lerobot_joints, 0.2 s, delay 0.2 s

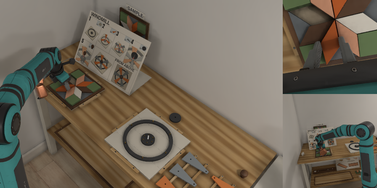R joints -51 3 110 -11 57 -134, 494 477 43, 24 4 -97, 17 -99 0, 37. Camera 74 -638 1176, 45 54 -71, 81 -59 7
{"j1.pos": -50.9, "j2.pos": 3.0, "j3.pos": 109.7, "j4.pos": -10.9, "j5.pos": 56.9, "j6.pos": -133.5, "grip.pos": 34}

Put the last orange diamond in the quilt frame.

{"j1.pos": -50.9, "j2.pos": 3.1, "j3.pos": 110.0, "j4.pos": -10.9, "j5.pos": 56.4, "j6.pos": -133.5, "grip.pos": 28}
